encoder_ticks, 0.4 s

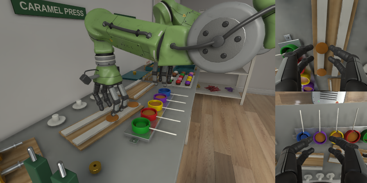R joints -19 -16 52 78 118 151 40, 437 -72 107, 0 1 -100, -11 99 1, 42, tips 18 -29 146, 18 29 147, -18 29 146, -18 -28 147. L joints -7 2 44 56 133 129 -46, 535 145 61, -1 1 -100, 99 -11 -1, 42, tips 18 29 146, 18 -29 147, -18 -29 146, -18 29 146. Torso joints 757. Base. Camera 227 461 298, 49 -78 -39, -85 -52 -3
1828,1866,2643,2936,3385,3767,2506,42,18,-29,146,18,29,147,-18,29,146,-18,-28,147,1972,2074,2546,2687,3563,3519,1519,42,18,29,146,18,-29,147,-18,-29,146,-18,29,146,757,0,0,2048

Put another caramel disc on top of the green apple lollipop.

1911,1863,2675,2907,3375,3771,2418,42,18,-29,146,18,29,147,-18,29,146,-18,-29,146,1970,2081,2519,2691,3590,3481,1546,41,18,29,147,18,-28,146,-18,-28,146,-18,28,146,757,0,0,2048
